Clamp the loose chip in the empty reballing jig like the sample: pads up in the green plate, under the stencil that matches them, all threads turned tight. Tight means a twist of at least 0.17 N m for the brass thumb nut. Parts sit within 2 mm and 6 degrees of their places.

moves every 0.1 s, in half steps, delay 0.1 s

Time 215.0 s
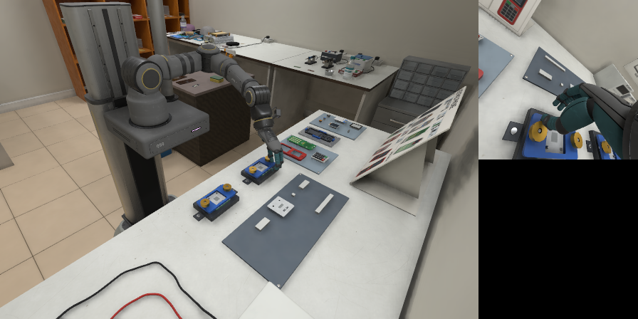C536 R530618408500600500541500409027t518525603i520564605m506564605e473560495

Rt488493499
R500500500t498495500
R495500507t505496501
R491500515t507497501
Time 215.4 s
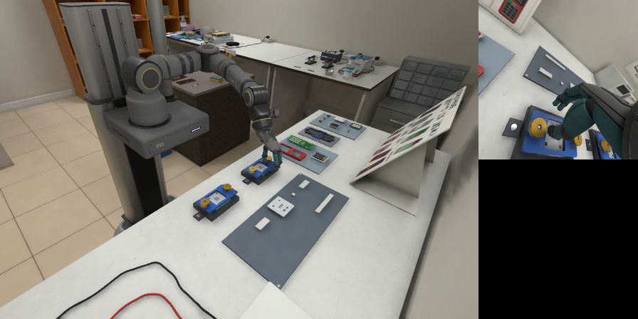C536 R530618409500600500541500409034t506517603i520564605m506564605e473560495

R492500521
R500500524t505498501
R510500522
R519500518t506498501
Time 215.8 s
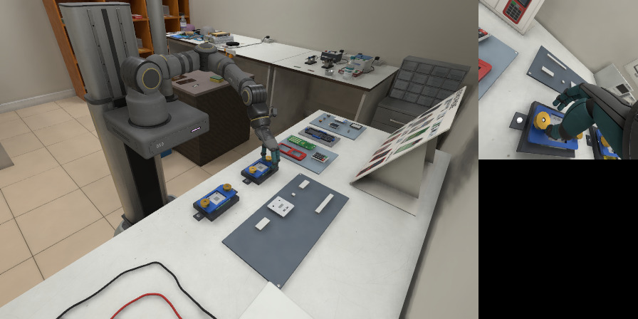C536 R529618412500600500541500409036t509516604i520564605m506564605e471560498

R527500509
R529500499t507502500
R526500489t506504500
R520498479t504506499
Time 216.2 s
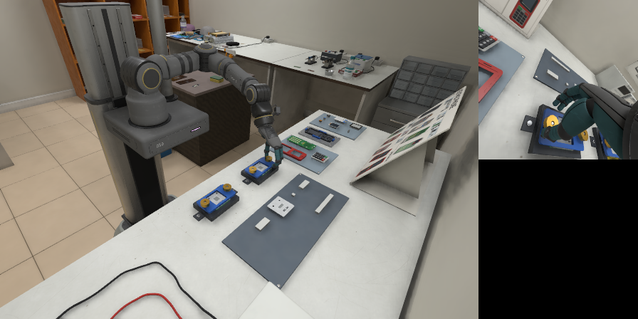C536 R532618415500600500542501409042t513509605i520564605m506564605e471561498

R511498474t502507499
R501498472t499506499
R491500474t497505499
R480500476t495503500e503498496
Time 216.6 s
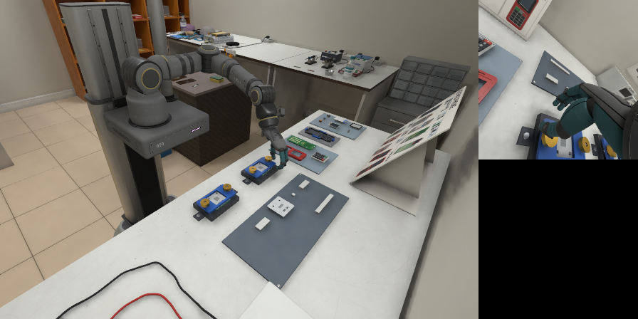C536 R535618411500600500541501409037t519515604i520564605m506564605e474560495

R470500484t493501500e495500507
R467502494t492499501
R470502509t490495501
R476502518t491492501
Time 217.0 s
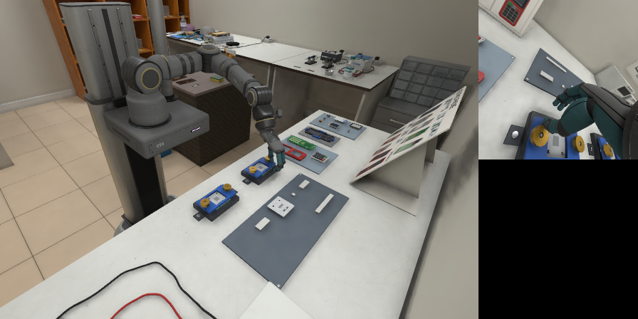C536 R532618408500600500541500409029t518523603i520564605m506564605e474560495

R487502526t493489501
R499502528t497487501
R510502524t500490501
R515500519t502494500
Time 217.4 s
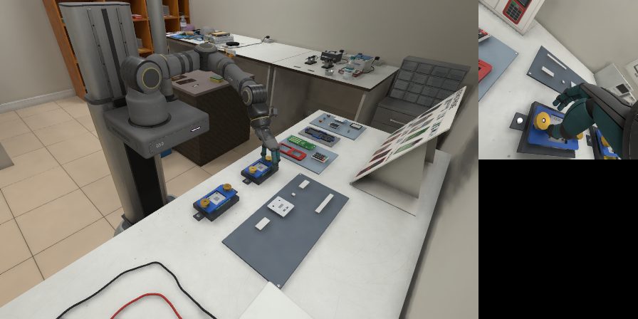C536 R529618412500600500541500409037t507515604i520564605m506564605e471560498

R507500518t503497500
R495500517t504501500
R489498514t504504500
R492498509500494500500t503505500
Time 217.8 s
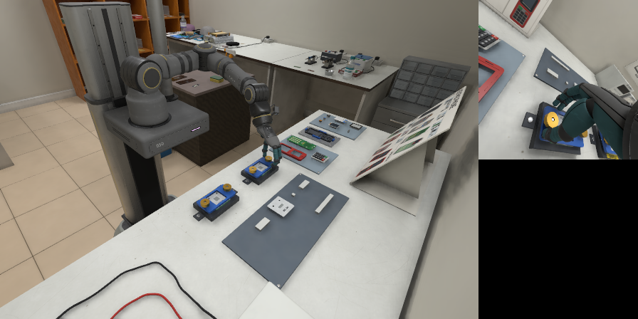C536 R530618416500600500541500409042t510510604i520564605m506564605e469560500

R497498506500464500500e496472499
R500500502502428500500e504450489
R498500498500402500500
R499498496500390500500e532466457
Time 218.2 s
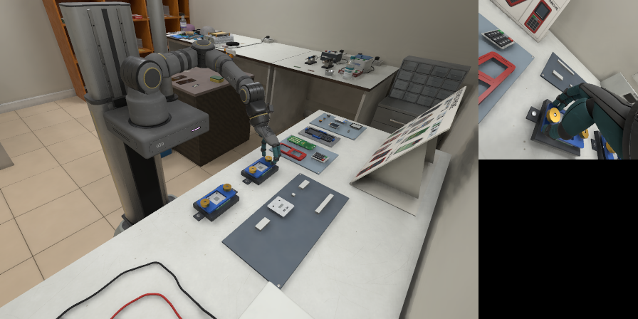C536 R530618418499600501564501423038t513514604i520564605m506564605e469553499

R501498496498386498500
R501498496500384498500
R501498496500384498500e555502425
R501498496500388498500
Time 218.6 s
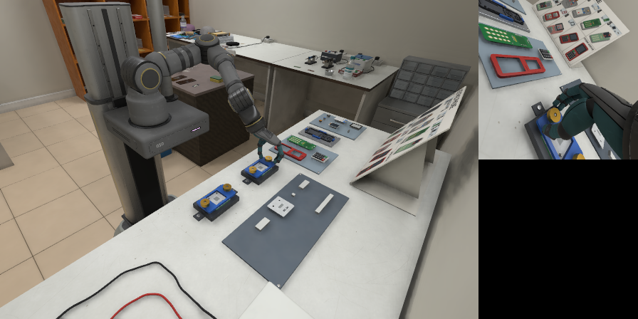C536 R530619418499600500598501481037t513514604i520564605m506564605e477551488

R498498498502418498500
hold
hold
hold
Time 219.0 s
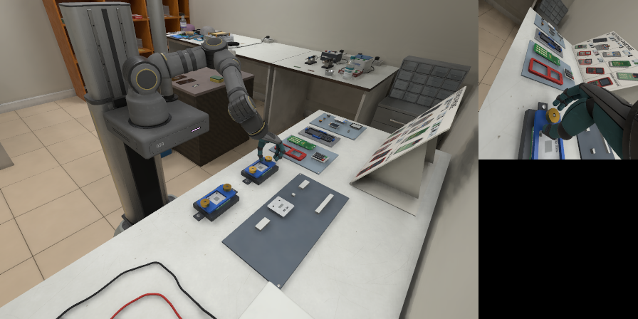C536 R530618417500600499597500524037t513514604i520564605m506564605e482552480

R498500498500500500500
hold
Rt500502500i500498500m500498500
Rt500505500i500495500m500495500
Ri500495500
